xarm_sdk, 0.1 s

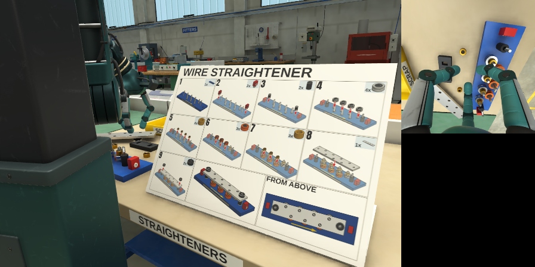R 334 70 99, 0 1 -100, -69 73 1, 37, tips 0 -27 152, 23 14 152, -23 13 153. Base. Camera -370 -317 295, 93 24 -28, 24 -97 -5
arm.set_servo_cartesian([334.5, 70.4, 98.8, 179.6, 0.2, -136.6])
arm.set_gripper_position(215)
arm.move_thumb(0.0, -27.1, 152.5)
arm.move_index(23.4, 13.5, 152.4)
arm.move_middle(-23.3, 13.4, 153.0)
base.move(0.0, 0.0, 0.0)

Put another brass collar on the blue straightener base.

arm.set_servo_cartesian([341.3, 42.3, 72.8, 180.0, -0.1, -141.0])
arm.move_thumb(0.0, -26.6, 152.4)
arm.move_index(22.9, 13.1, 152.4)
arm.move_middle(-22.7, 13.0, 153.0)
